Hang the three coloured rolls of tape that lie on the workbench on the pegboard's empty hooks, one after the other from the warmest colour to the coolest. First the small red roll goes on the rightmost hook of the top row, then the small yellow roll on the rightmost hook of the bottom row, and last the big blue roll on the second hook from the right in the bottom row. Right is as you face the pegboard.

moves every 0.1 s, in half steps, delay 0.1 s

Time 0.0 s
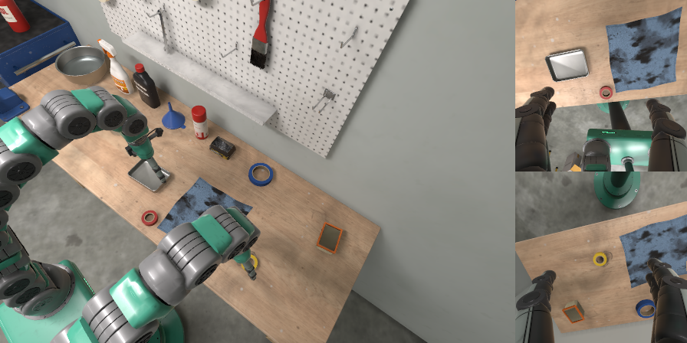C559 R505710299500600500429500571126t500425646i512574647m488574647e460634255 L430710375500600500571500429126t500575645i512426647m488426647e386634330

hold
R495504504501502502500t500506500i500494500m500494500
R487510511499504504500t500512500i500489500m500489500
R473520521497508511500i500489500m500489500
R460532532497512518500t500510499i500490499m500490499
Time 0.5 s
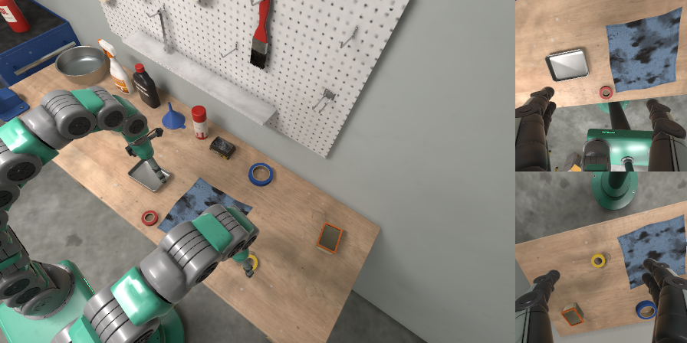C559 R503711301498600500431499572115t500433646i512565647m488565647e460634256 L430710375500600500571500429126t500575645i512426647m488426647e386634330

R449542542497516522500t500507500i500489500m500489500
R437550550496520527500t500506500i500489500m500489500
R432552556496520531500t500505500i500495500m500495500
R432552561496520531500t500506500i500496500m500496500
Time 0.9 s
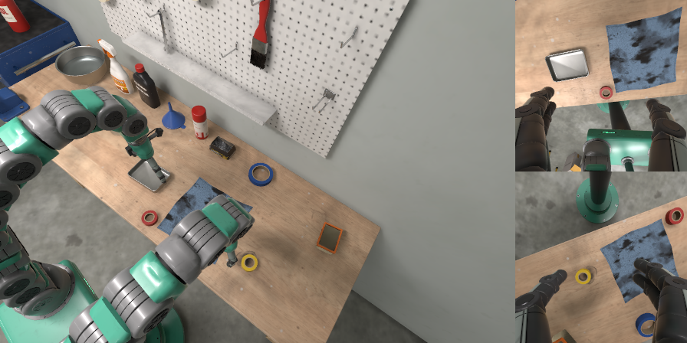C559 R490721310480598498442490581093t500442646i512553647m488553647e464639263 L430710375500600500571500429126t500575645i512426647m488426647e386634330

R433554560494520532500t500499500i500498500m500498500
R433554560494518534500t500509501i500489500m500489500
R433552560494516534500t500501500i500499500m500499500
R432554561494516534500t500504500i500497500m500497500
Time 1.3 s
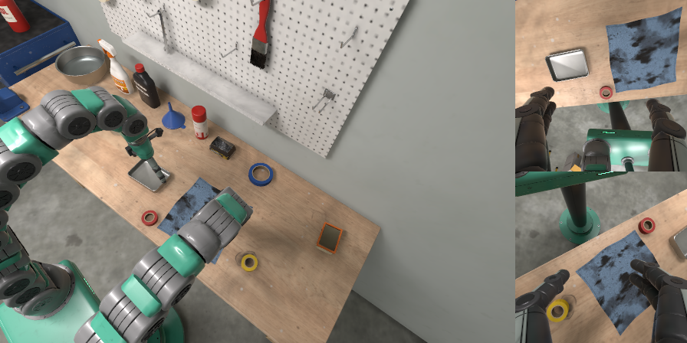C559 R475732323457590497457482588082t500448646i512547647m488547647e471648274 L430710375500600500571500429126t500575645i512426647m488426647e386634330

R432554561494516532500t500500499i500504500m500504500
R432554561492516532500
R431554559492514534500
R429554559492514534500
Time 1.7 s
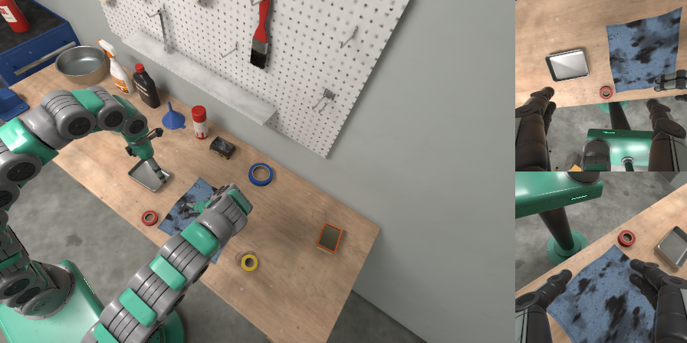C559 R460743336437578497472480594083t500449646i512549647m488549647e477661286 L430710375500600500571500429126t500575645i512426647m488426647e386634330

R430556557490514533500
R429558553490514533500
R432554544491512530500
R438550535490510528500
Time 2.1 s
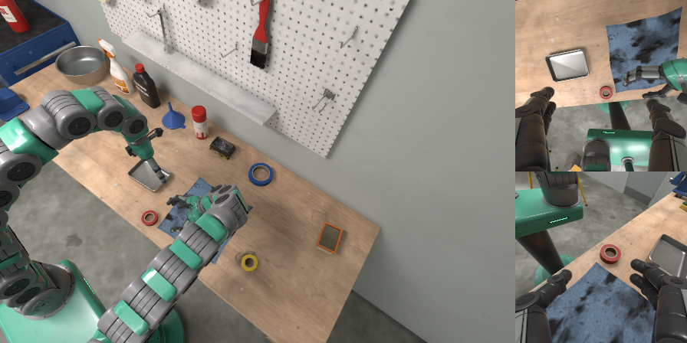C559 R444755348420560498485483597084t500449645i512550647m488550647e481677298 L430710375500600500571500429126t500575645i512426647m488426647e386634330

R452538526494508521500
R467528515496506514500
R483514506498504507500
R494506502499502503500
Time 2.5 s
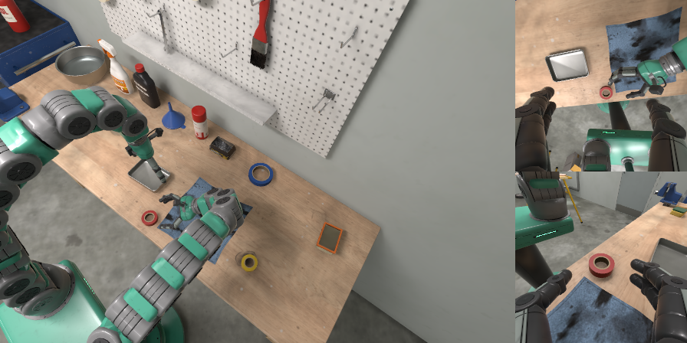C559 R435762352412548499492486599084t500449645i512550647m488550647e482690305 L430710375500600500571500429126t500575645i512426647m488426647e386634330

hold
hold
R497500499t500502500
R494504500
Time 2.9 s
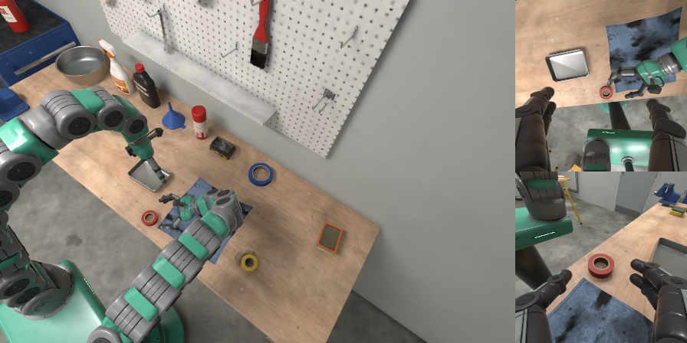C559 R434762353412548500492486599084t500449645i512550647m488550647e482691305 L430710375500600500571500429126t500575645i512426647m488426647e386634330

R489510499t500508500i500496500m500496500
R481518500t500502500i500498500m500498500
R475526500t500504500i500497500m500497500
R471530501t500511500i500491500m500491500
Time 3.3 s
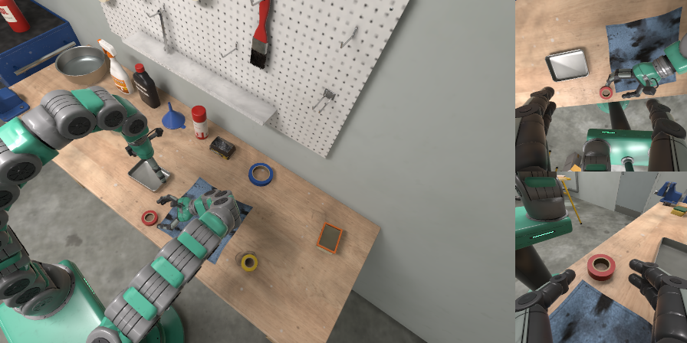C559 R431765353412548500492486599077t500454645i512548647m488548647e481691306 L430710375500600500571500429126t500575645i512426647m488426647e386634330

R471532501t500499500i500499500m500499500
R473530501t500506500i500493500m500493500
R475526500t500493500i500503500m500503500
R481520500
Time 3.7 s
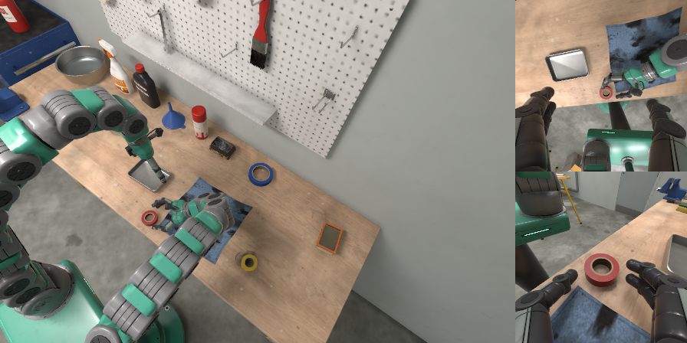C559 R425772353412547500492486599067t500458646i512543647m488543647e477695308 L430710375500600500571500429126t500575645i512426647m488426647e386634330

R485514501
R489510499
R493506498
hold
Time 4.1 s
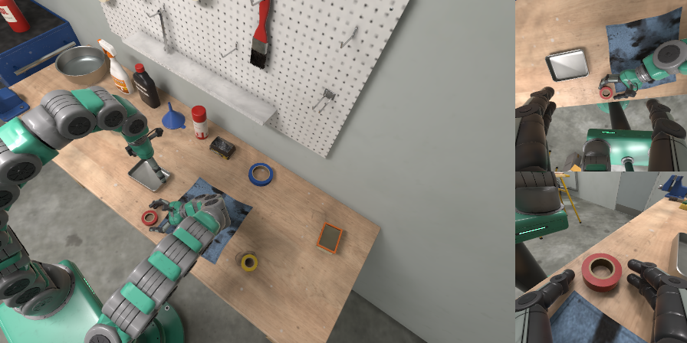C559 R422775353412548500492486599076t500453646i512546647m488546647e476696309 L430710375500600500571500429126t500575645i512426647m488426647e386634330

R500500500
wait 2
Rt500503500i500498500m500498500
Rt500508500i500492500m500492500
Rt500512500i500489500m500489500
Rt500511500i500488500m500488500
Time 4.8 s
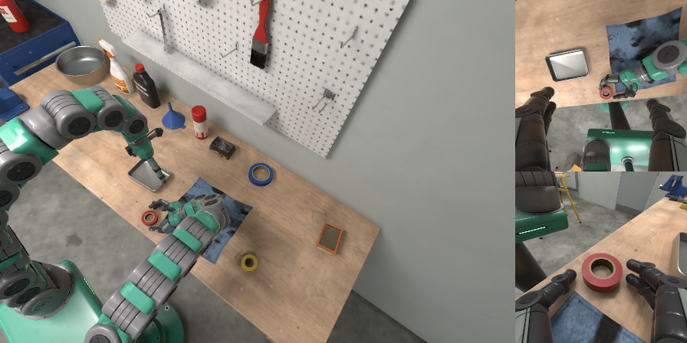C559 R422775353412548500492486599068t500457646i512542647m488542647e475696309 L430710375500600500571500429126t500575645i512426647m488426647e386634330

Rt500511500i500488500m500488500
Rt500503499i500497499m500497499
Rt500508499i500495499m500494499
Rt500512497i500494498m500490498
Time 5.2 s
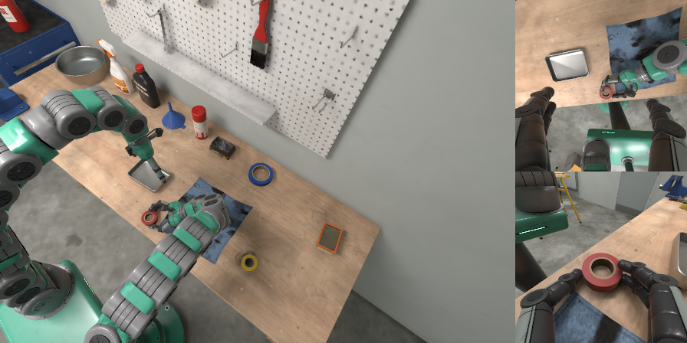C559 R422775353412548500492486599050t500465646i512531647m488534647e475696309 L430710375500600500571500429126t500575645i512426647m488426647e386634330

Rt500514497i500491498m500488498
Rt500512497i500490498m500489498
Rt500507499i500493499
Rt500498501i500500501m500500501
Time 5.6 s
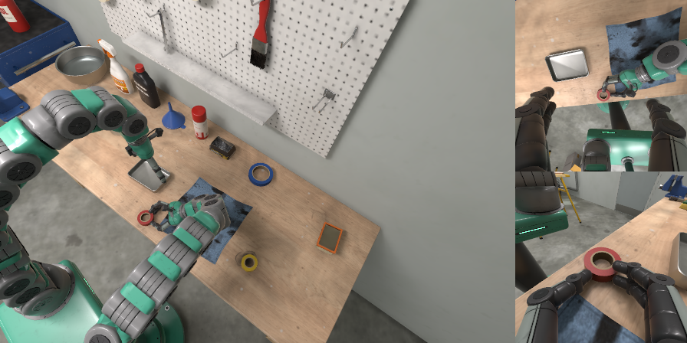C559 R422775353412548500492486599025t500480642i512522644m488522645e475696309 L430710375500600500571500429126t500575645i512426647m488426647e386634330

Rt500493503i500504502m500504502
Rt500493502 Lt500497500i500503500m500503500
R508492499t500495502i500504501m500504501 Lt500492500i500509500m500509500
R519480500500502500500t500495500i500504500m500504500 Lt500488500i500512500m500512500
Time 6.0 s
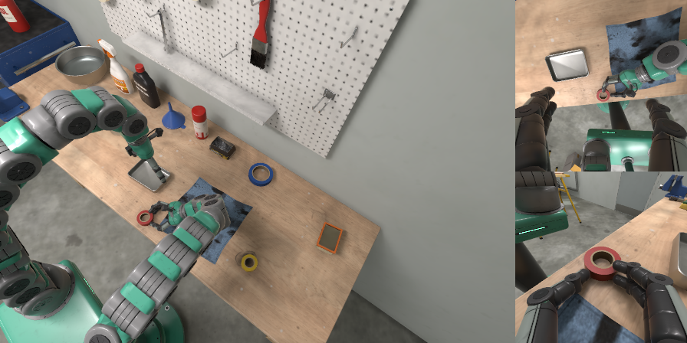C559 R422775353412548500492486599032t500475645i512524646m488525646e475696309 L430710375500600500571500429126t500573646i512428647m488428647e386634330

R532466500496506501500t500495500i500505500m500505500 Lt500489500i500511500m500511500
R541454503492510503500t500495500 Lt500491500i500511500m500511500
R550442505487516504500 L497508497500504500500t500493500i500511500m500511500
R554434505483522506500 L493516492501508497500t500495500i500510500m500510500
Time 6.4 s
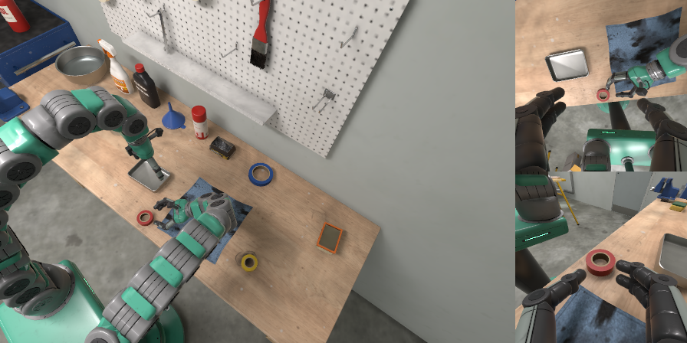C559 R429766353412547503498490599042t500470645i512529646m488529646e479693306 L430710375500600500570500429101t500560646i512442647m488442647e386634330

R553434508480526509500 L487528485503514495500t500495500i500504500m500504500
R549436509478526509500 L480538479502520493500t500494500i500503500m500503500
R547436510475528508500 L474550473503526491500t500497501i500506500m500506500
R544436511475528508500 L472556471503530491500t500502500i500501500m500501500
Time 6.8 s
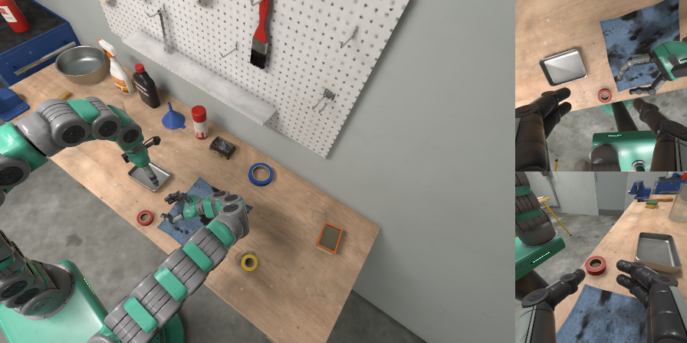C559 R439754355411544511515504599044t500469645i512530646m488530646e486687298 L427716372503600501563499422089t500555646i512449647m488449647e382634327

R544438511477528508500 L471556470505532490500t500498500
R542438511477528508500 L471558470505532490500t500491499i500505500m500505500
R542438511478528509500 L468558468503532491500t500498499i500499500m500499500
R544438511478528509500 L468556468503532491500t500499500
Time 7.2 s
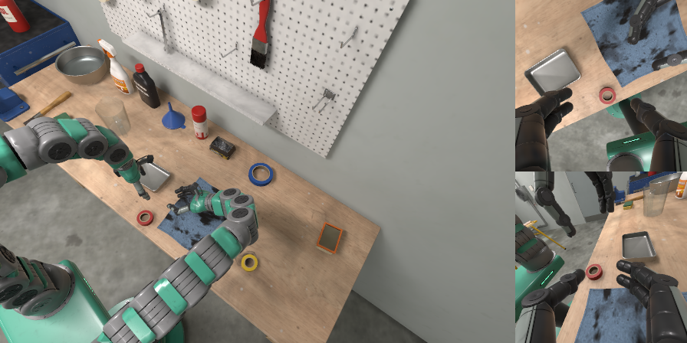C559 R450738358413542524536525590044t500469645i512530646m488530646e489680291 L420730365512599503541498409080t500549646i512453647m488453647e371635323

R544438511476528510500 L468558468503532489500t500503500
R542438511478528509500 L471560470503530489500t500501500
R540438512478528511500 L473562471503530491500
R540436514478528511500 L477564474503530491500
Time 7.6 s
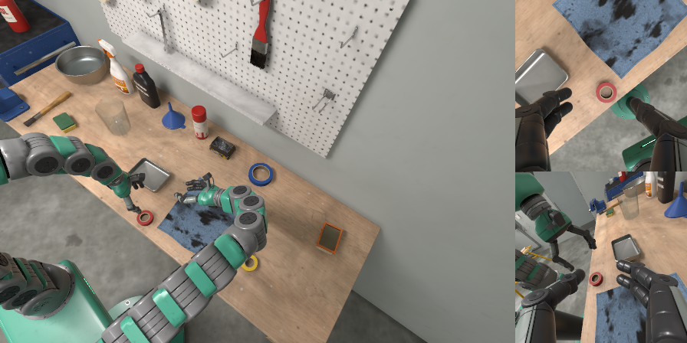C559 R460725360416541535552542575044t500469645i512530646m488530646e492674284 L414743358520598501518498402084t500551646i512450647m488450647e359640324

R536442513482524510500 L480562477503528491500
R530450513486520509500 L486552484504524492500
R520464510490516508500 L490538489503518495500
R511476507493512504500 L494524494501510496500
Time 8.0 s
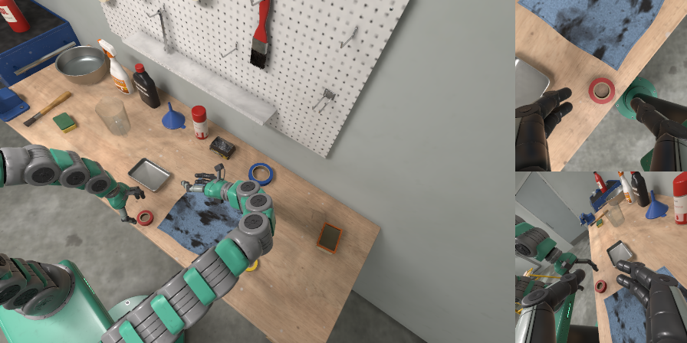C559 R467713363420541543559555559044t500469645i512530646m488530646e493670280 L411756354526596500498500400084t500551646i512450647m488450647e352646328

R506488504 L496514495499506498500
hold
hold
R497500499
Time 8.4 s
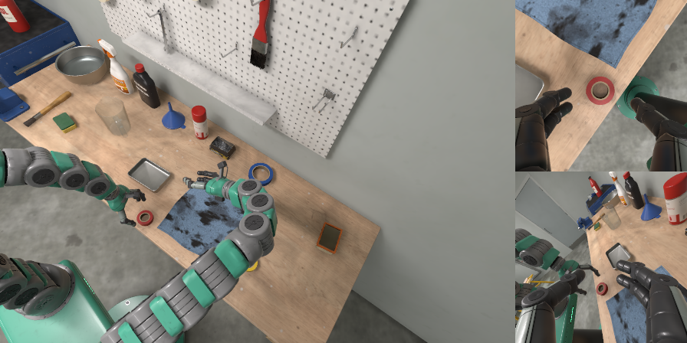C559 R468711364421540545561557556044t500469645i512530646m488530646e493668279 L410758353528596499494500400084t500551646i512450647m488450647e350648330

hold
hold
L503508501t500498500
L504518501t500492500i500504500m500504500
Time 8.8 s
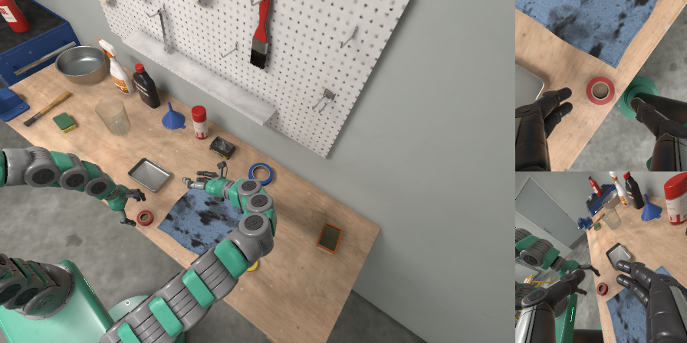C559 R468711364421540545561557556044t500469645i512530646m488530646e493668279 L410758353528596499494500400084t500551646i512450647m488450647e350648330

L506532500t500497500i500501500m500501500
L509544501t500496500i500503500m500503500
L509550501t500489499i500509500m500509500
L507548502t500501500i500501500m500501500
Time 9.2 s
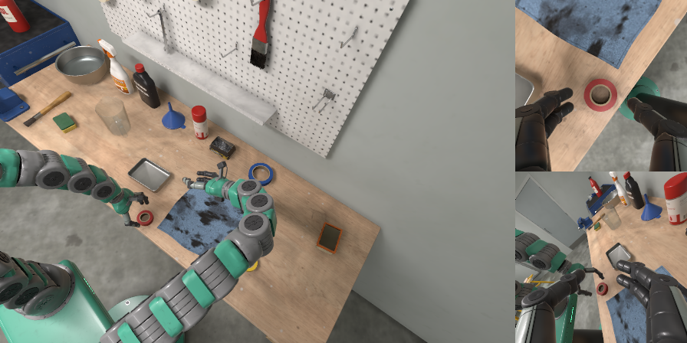C559 R468711364421540546561557556044t500469645i512530646m488530646e493668279 L412766353527596498494500400077t500546646i512453647m488453647e354652333

L506540500t500494500i500507500m500507500
L503532497t500507500i500497500m500497500
L502522499
L500512500
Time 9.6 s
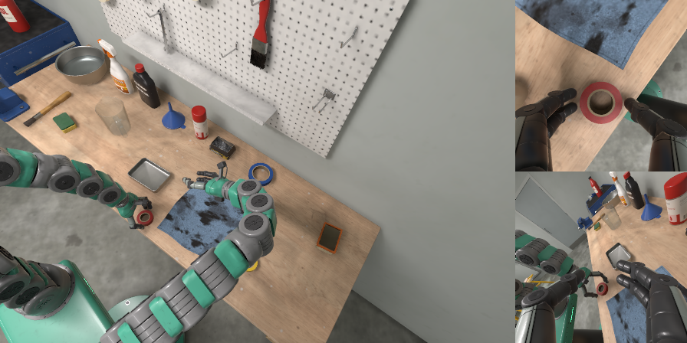C559 R468711364421540545561557556044t500469645i512530646m488530646e493668279 L413774353527596498494500400070t500544646i512457647m488457647e359656338

L500504500
hold
Lm500498500
hold
Lt500497500i500502500m500502500
Lt500495500i500504500m500504500
hold
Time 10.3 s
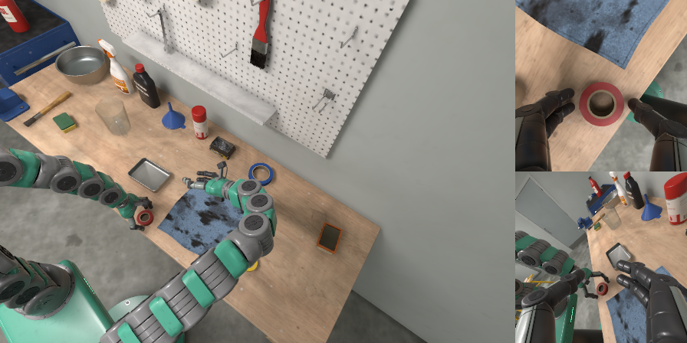C559 R468711364421540545561557556044t500469645i512530646m488530646e493668279 L413775353528596499494500400075t500547645i512455647m488454647e360657338

Lt500495500i500505500m500505500
Lt500495500i500505500m500505500
Lt500495500i500505500m500505500
Lt500495500i500505500m500505500
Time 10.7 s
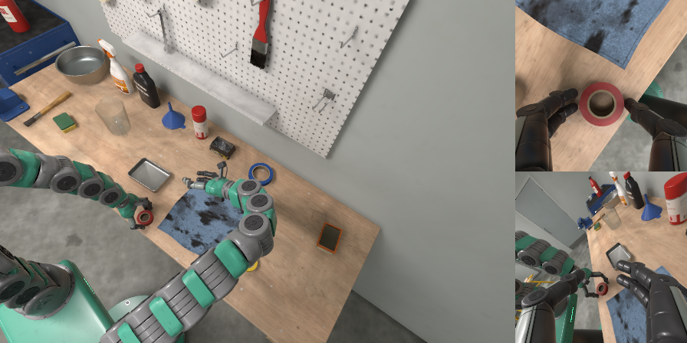C559 R468711364421540545561557556044t500469645i512530646m488530646e493668279 L413775353527596499494500400064t500541645i512460647m488459647e360657338

Lt500495500i500505500m500505500
Lt500495500i500505500m500505500
Lt500501500i500505500m500505500
Lt500497499i500502499m500503499
Lt500491499i500506499m500506499
